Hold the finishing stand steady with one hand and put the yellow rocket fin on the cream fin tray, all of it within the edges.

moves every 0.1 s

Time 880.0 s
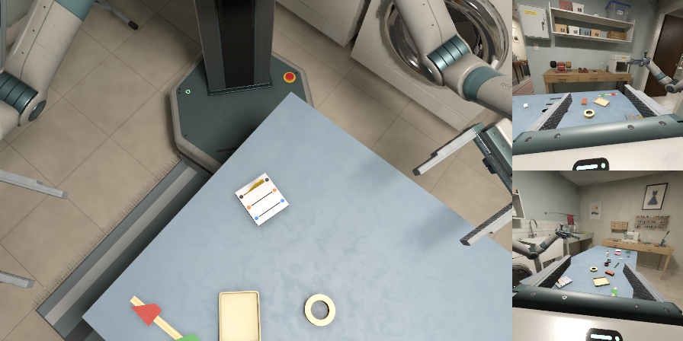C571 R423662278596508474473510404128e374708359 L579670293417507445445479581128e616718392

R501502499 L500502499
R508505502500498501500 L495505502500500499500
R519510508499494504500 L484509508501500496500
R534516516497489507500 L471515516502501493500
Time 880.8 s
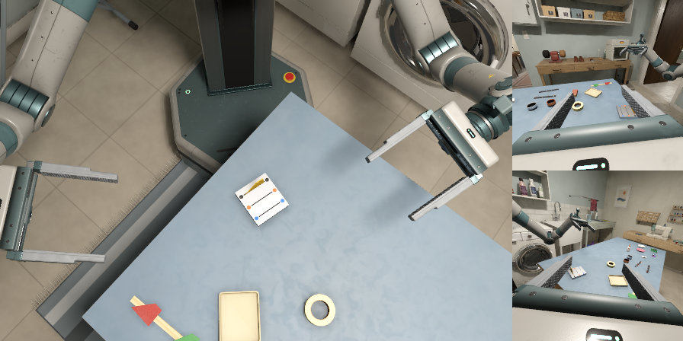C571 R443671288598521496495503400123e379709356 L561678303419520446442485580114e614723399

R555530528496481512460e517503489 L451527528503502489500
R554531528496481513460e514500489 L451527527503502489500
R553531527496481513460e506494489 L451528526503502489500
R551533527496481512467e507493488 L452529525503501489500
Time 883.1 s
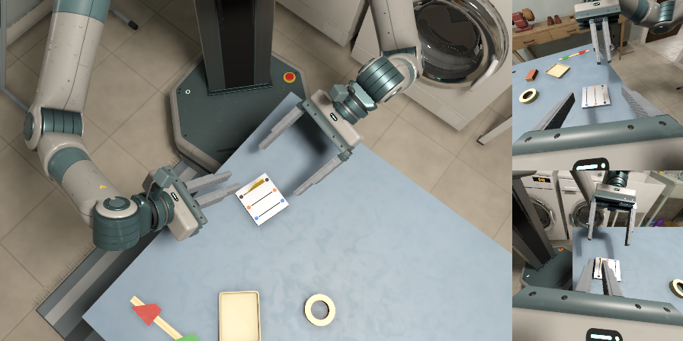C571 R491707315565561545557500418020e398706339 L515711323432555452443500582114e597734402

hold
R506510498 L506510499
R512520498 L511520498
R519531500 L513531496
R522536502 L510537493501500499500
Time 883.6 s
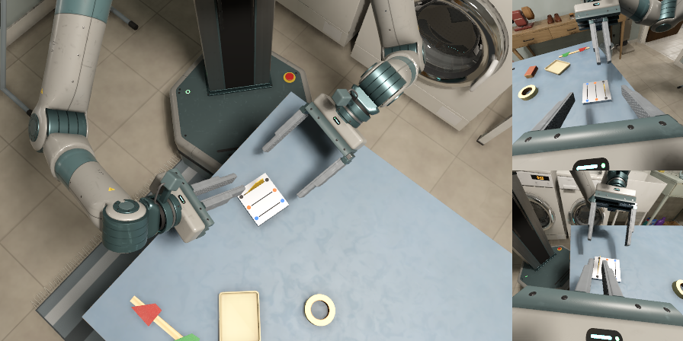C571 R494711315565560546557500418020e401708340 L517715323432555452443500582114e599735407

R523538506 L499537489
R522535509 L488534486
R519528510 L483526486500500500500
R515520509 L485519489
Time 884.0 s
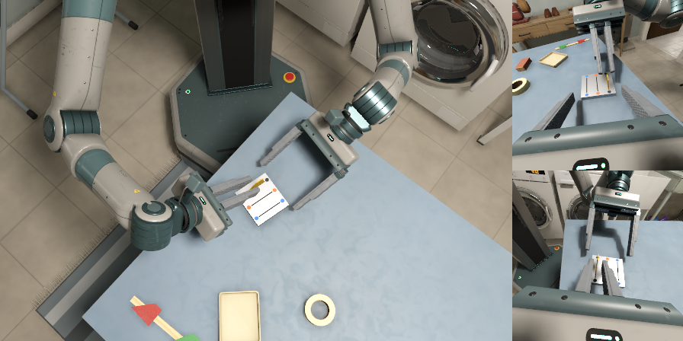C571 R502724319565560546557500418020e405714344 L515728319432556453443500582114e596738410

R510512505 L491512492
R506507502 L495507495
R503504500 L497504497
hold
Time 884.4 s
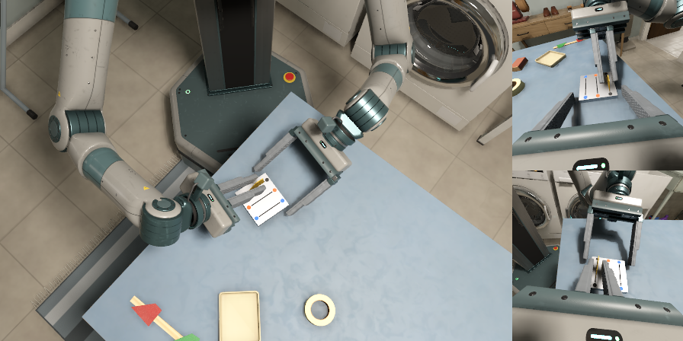C571 R505727321565561545557500418020e406715345 L513731317432556453443500582114e594739410

hold
L501502499500500500460
L501502499500500500460
L501502499500500500460
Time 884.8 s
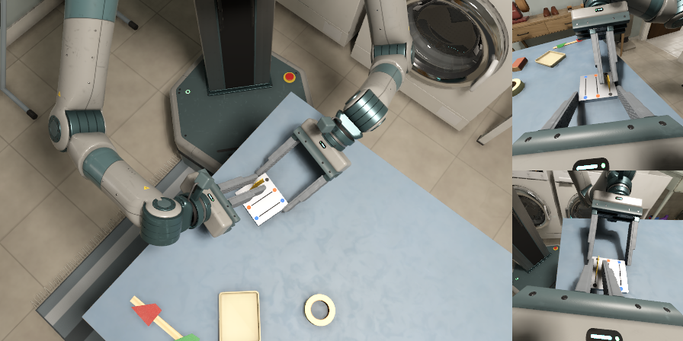C571 R505727321565561545557500418020e406716345 L512731317432556453443500582092e593739410

L500502499500500500490
L500502499500500500490
L500502499500500500490
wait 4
R501501498501500500480
hold
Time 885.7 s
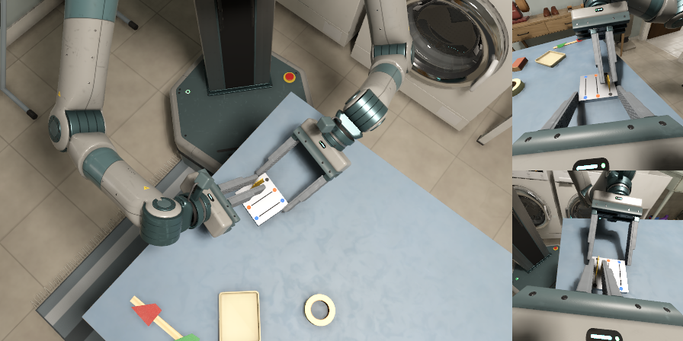C571 R505727321565560546557500418002e406716345 L512731317432556452443500582092e593739410

hold
hold
R500501498
R500499499
R500494499
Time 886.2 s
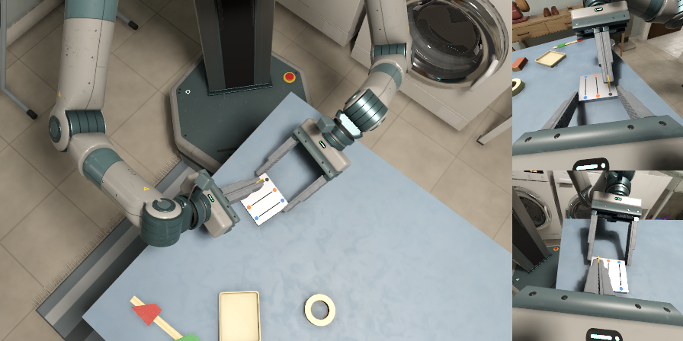C571 R505727321565560546557500418000e406715345 L512731317432556452443500582092e593739410

R501488499
R501484498
R500483498
R500487498
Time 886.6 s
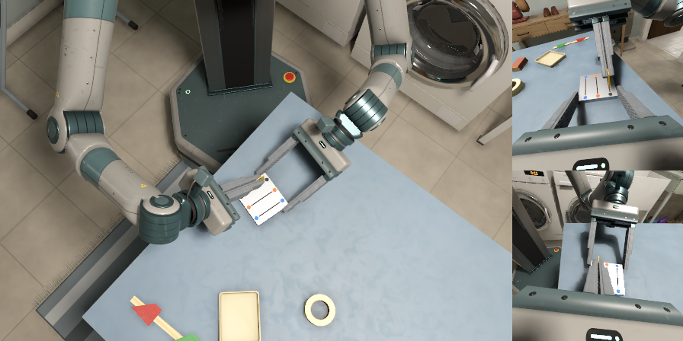C571 R505721321565560546557500418001e406713343 L512731317432556452443500582092e593739410

hold
hold
hold
hold
R500499489495501501500
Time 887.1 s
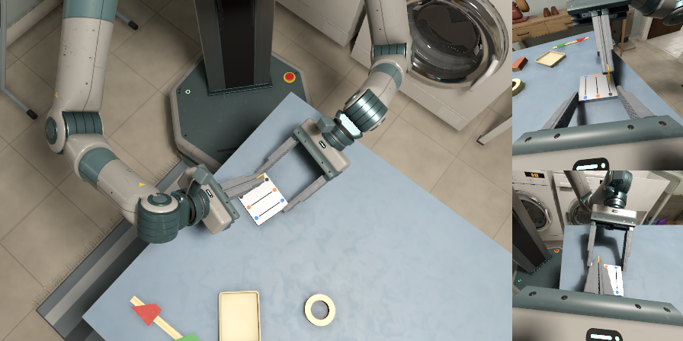C571 R505719321565560546557500418000e406713342 L512731317432556452443500582092e593739410

R499496479490501501500
R498495466484502501500e494489493
R497496458481503501500e493488493
R496496452478504501500e492488493
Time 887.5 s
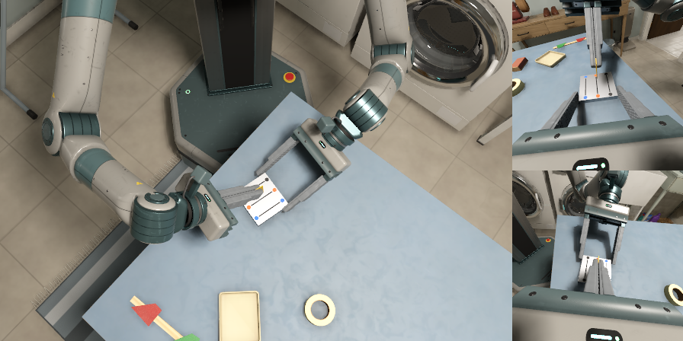C571 R504717311566567534556487418000e406709339 L512731317432556452443500582092e593739410

R496497450477505501500
R496499450477505501500
R497500450477504501500
R496501450477504501500
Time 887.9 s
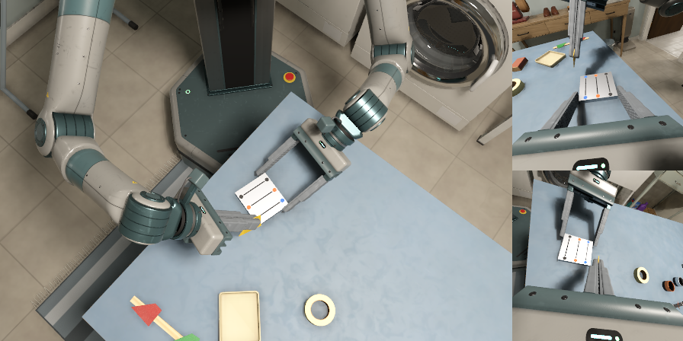C571 R503716294566574511552465422000e404705337 L512731317432556452443500582092e593739410

R496501449477504502500
R496501450477505502500
R496502450477505501500
R496503450477504501500e493503506
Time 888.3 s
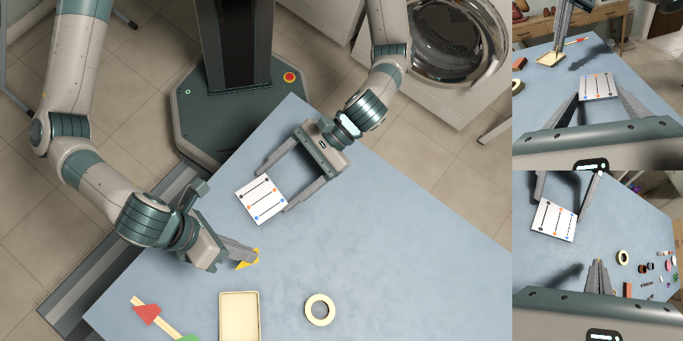C571 R501716277565575486549446432000e403704336 L512731317432556452443500582092e593739410

R495504450477504501500e494505507
R496506451477504501500e495507508
R495509452477505501500e494509509
R496512456478505501500e495512511
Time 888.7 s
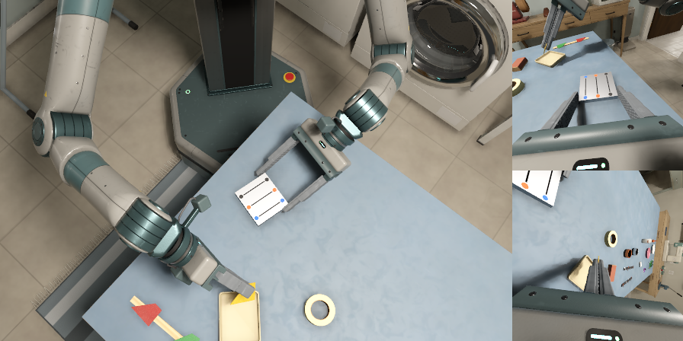C571 R500717260563569463547429447000e404706337 L512731317432556452443500582092e593738410

R497514463480504501500e495514513
R498512475486503501500
R499508486492502500500
hold
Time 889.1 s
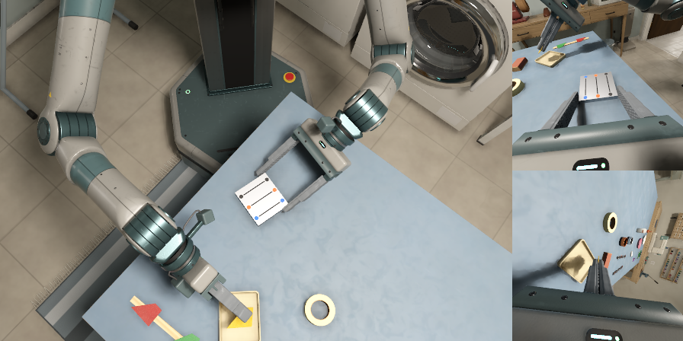C571 R499720250560561449546421460000e404709340 L512731317432556452443500582092e593739410

R500504497
hold
hold
hold
R501508498
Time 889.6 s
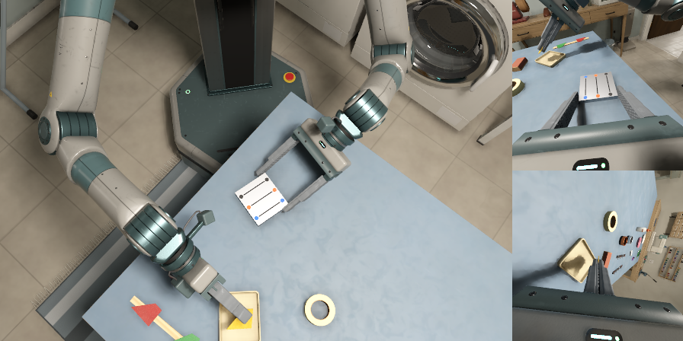C571 R498721249560560448545420460000e404710340 L512731317432556452443500582092e593739410

R502515497
R503521496
R503522496500499500500
R502518497
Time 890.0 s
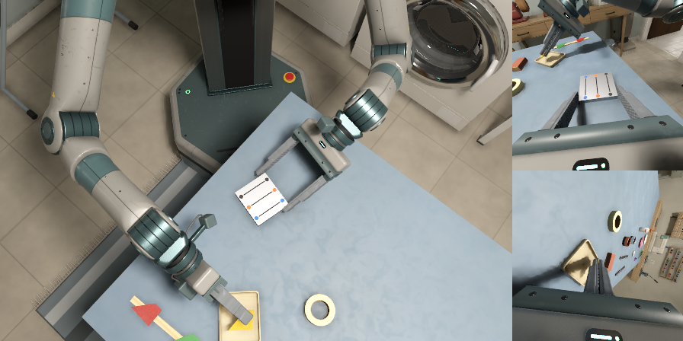C571 R499726249560560448545420461000e405711341 L512731317432556452443500582092e593739410

R500513498
R500507499
hold
hold
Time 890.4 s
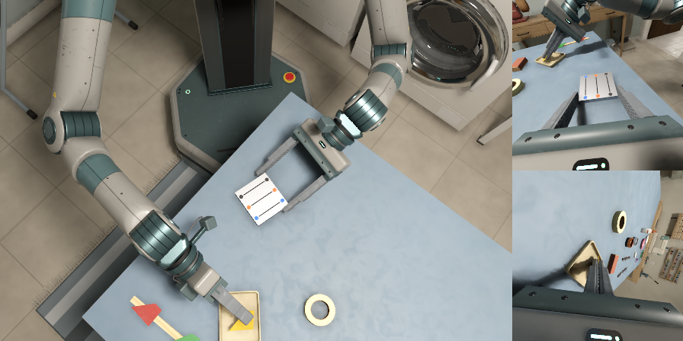C571 R499729249561560448546420461000e405712342 L512731317432556452443500582092e593739410

hold
R500502498500500500513
hold
hold
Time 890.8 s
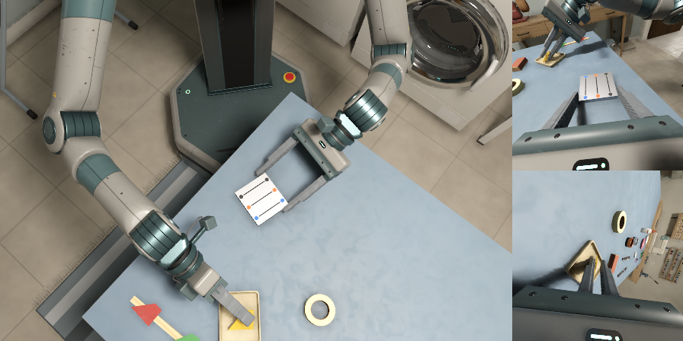C571 R499729249561560448546420461014e405712342 L512731317432556452443500582092e593739410

hold
R499502500
R496502502
R492501506
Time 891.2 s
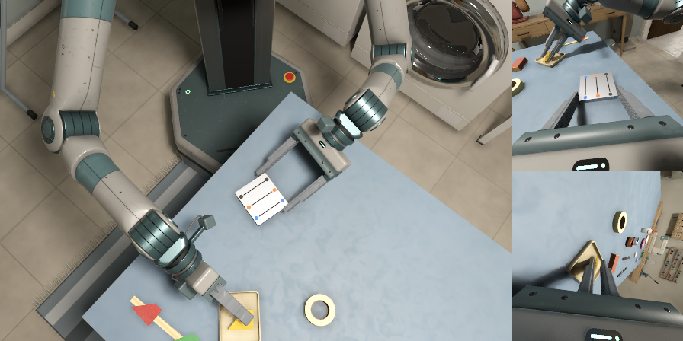C571 R498729249561560448546420461014e404712343 L512731317432556452443500582092e593739410

R489500509
R486492511
R483479513
R482466514500500500540
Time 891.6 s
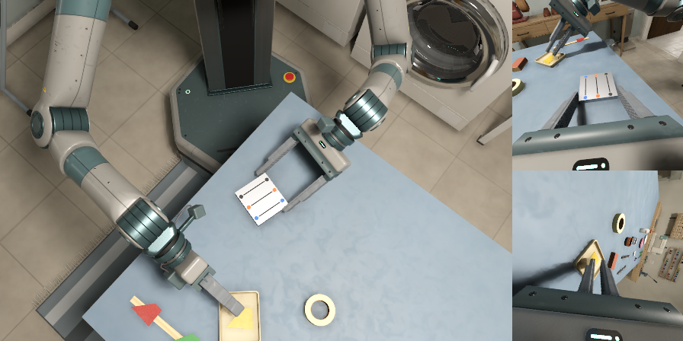C571 R493724254560560448546420461015e398712345 L512731317432556452443500582092e593739410

R480459515501500500540e473485502
R483461513501500500532 L501501499500500500522
R488471510 L502500499
R493483505 L505493502
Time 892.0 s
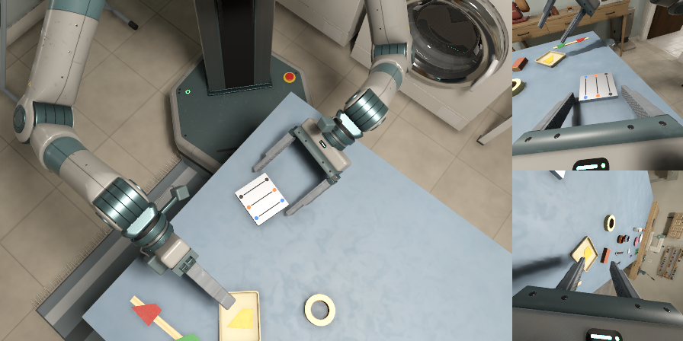C571 R487711259560560448545420460061e392707344 L513730317432556452443500582114e594738410

L511483505e509497501
L517471510e516493499
L524462515e523488496
L525460517
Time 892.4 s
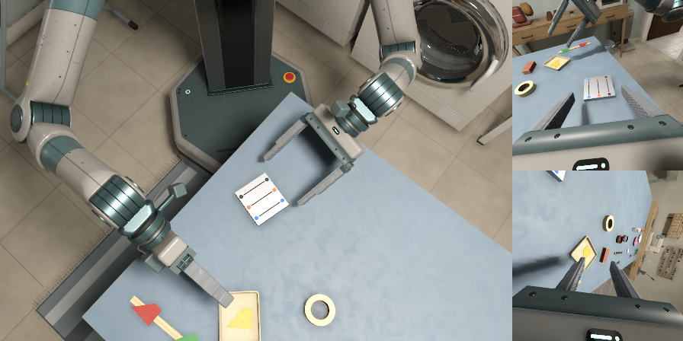C571 R487710259560560448546420460061e391706344 L518721320432555452442500582114e598736409

L523466515
L516478511
L509489505
hold
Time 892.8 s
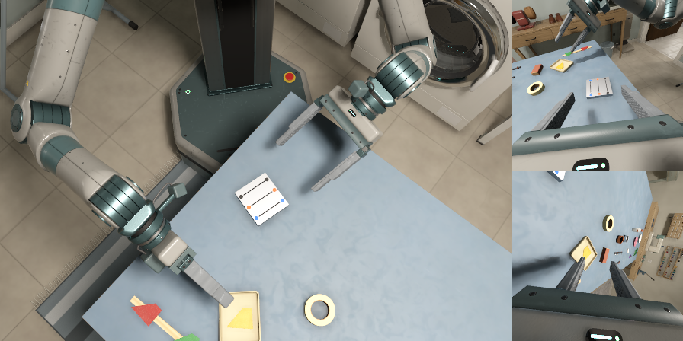C571 R487710259560560448546420460061e391706344 L524711325432556452443500582114e605732407

hold
hold
hold
hold
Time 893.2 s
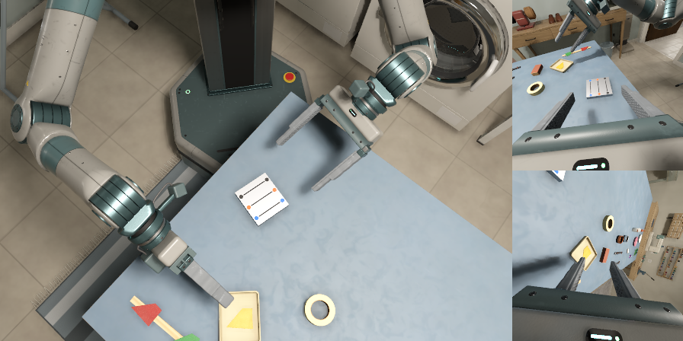C571 R487710259560560448546420460061e391706344 L524711325432556452443500582114e605732407

hold
hold
hold
hold
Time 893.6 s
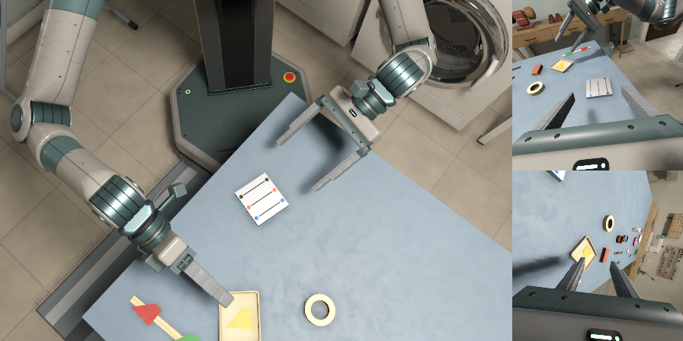C571 R487710259560560448546420460061e391706344 L524711325432556452443500582114e605732407

done
